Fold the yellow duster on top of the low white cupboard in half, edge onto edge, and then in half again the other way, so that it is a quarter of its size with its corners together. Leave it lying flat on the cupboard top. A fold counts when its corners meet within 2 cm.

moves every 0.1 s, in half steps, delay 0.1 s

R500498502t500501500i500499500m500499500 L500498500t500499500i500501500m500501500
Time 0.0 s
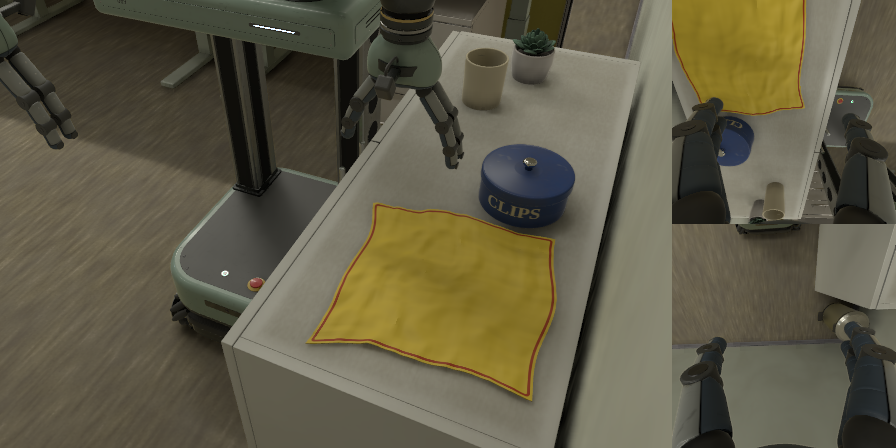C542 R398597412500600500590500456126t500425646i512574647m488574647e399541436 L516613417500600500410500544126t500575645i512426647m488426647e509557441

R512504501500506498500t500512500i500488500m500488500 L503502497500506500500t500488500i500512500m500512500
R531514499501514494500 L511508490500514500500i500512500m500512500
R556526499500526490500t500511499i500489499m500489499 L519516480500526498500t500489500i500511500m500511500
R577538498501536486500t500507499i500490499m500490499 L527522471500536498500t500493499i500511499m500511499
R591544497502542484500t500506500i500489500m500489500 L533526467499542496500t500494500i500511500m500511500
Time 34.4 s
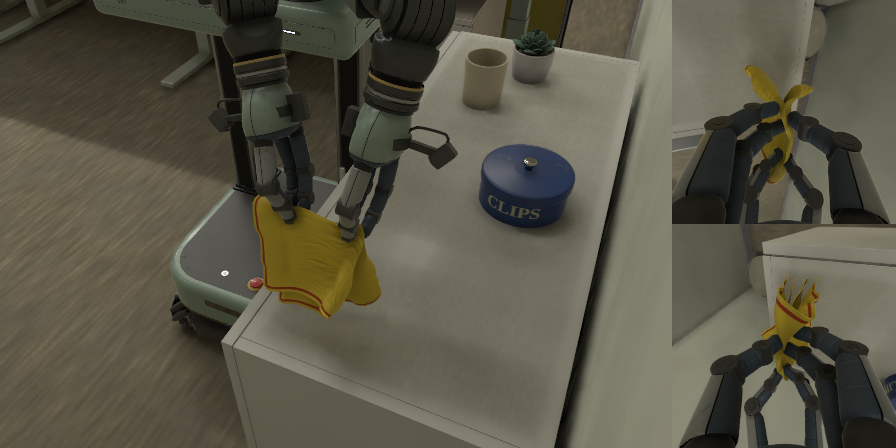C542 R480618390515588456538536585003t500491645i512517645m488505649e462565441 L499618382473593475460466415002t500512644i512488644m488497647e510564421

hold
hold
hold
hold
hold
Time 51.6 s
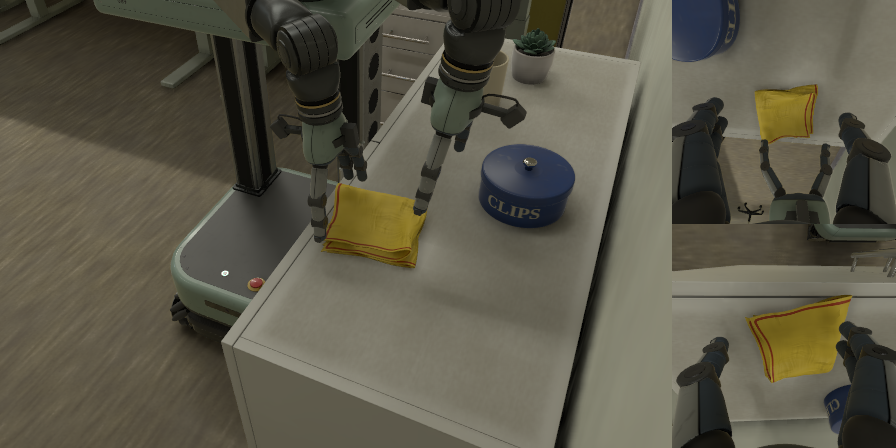C542 R494642425514599497540497592126t500426646i512570647m488570647e475582448 L529625416490599508457503410126t500572646i512426647m488426647e526567435

R459402507499502485500i500503499 L511460496494500492500t500502499
R459402507497502485500 L511460498494500492500
R466414506497502487500 L509464498493500494500
R472432504 L506472499
R483458502 L504482499497500497500
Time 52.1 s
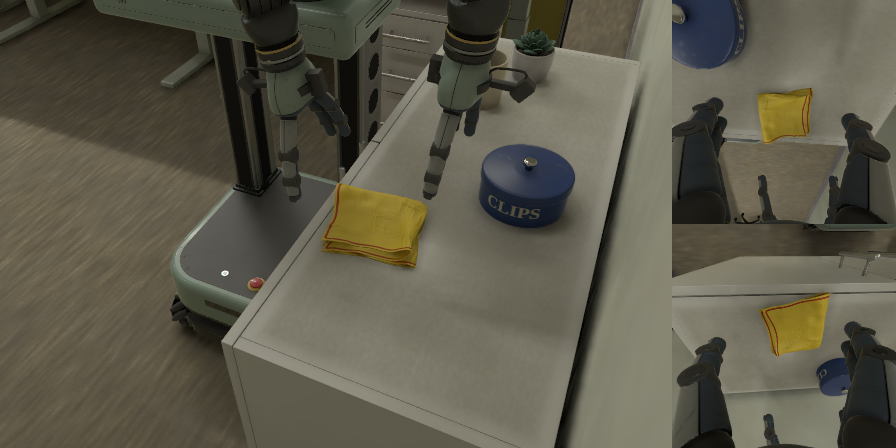C542 R487624426523597496541495591126t500425645i512574647m488574647e464567451 L532618416494600503457501410126t500575645i512426647m488426647e526561436

R491478502500500498500
R496492501500500498500
hold
hold
hold
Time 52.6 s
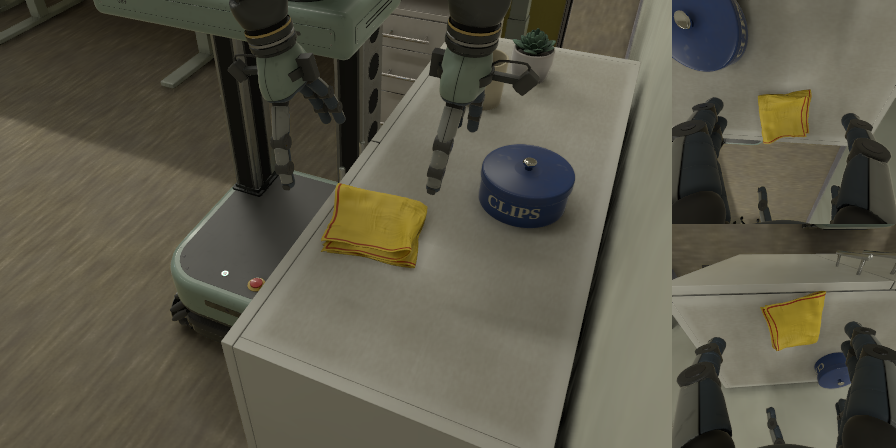C542 R486620426524597496541494591126t500425645i512574646m488574647e461563452 L532616415495600502457500410126t500575645i512426647m488426647e526559437

hold
hold
hold
hold
hold
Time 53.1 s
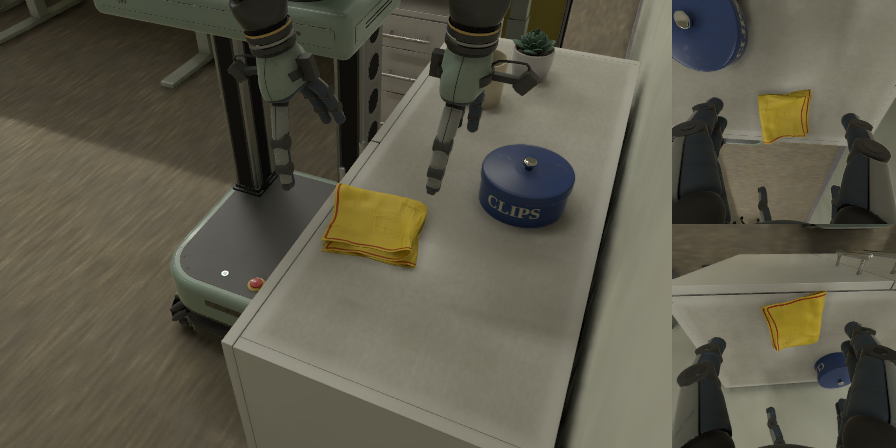C542 R486620426524597496541494591126t500425645i512574646m488574647e461563452 L532616415495600502457500410126t500575645i512426647m488426647e526559437

hold
hold
hold
hold
hold
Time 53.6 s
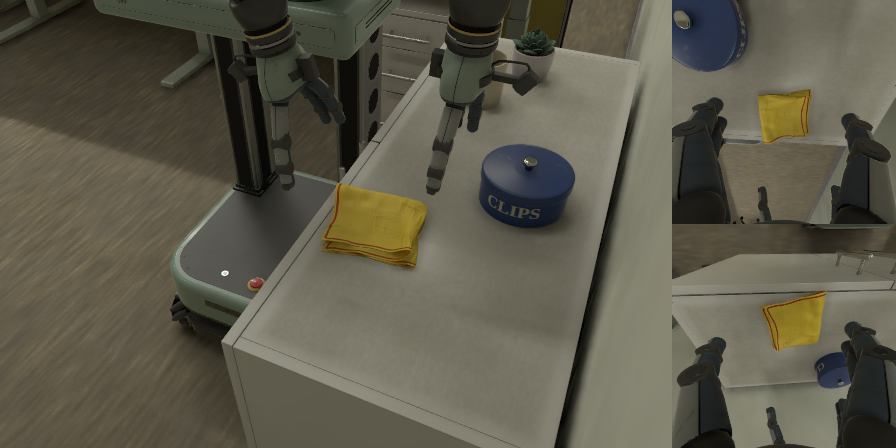C542 R486620426524597496541494591126t500425645i512574646m488574647e461563452 L532616415495600502457500410126t500575645i512426647m488426647e526559437

done
